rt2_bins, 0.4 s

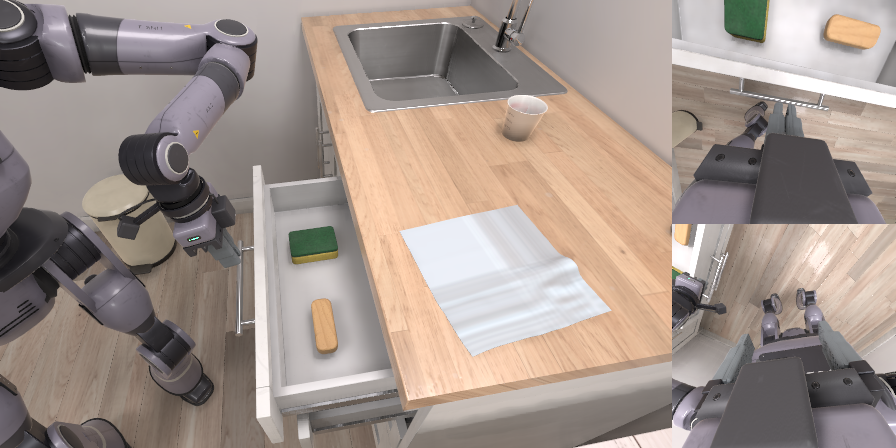R 279 11 1188, 0 0 -100, 0 -100 0, 94. L 354 284 881, 15 15 -98, 72 -70 1, 6. Camera 711 96 1357, -40 54 -74, 81 58 -1

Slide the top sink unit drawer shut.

0 128 128 128 128 128 128 0 113 109 69 136 121 128 255
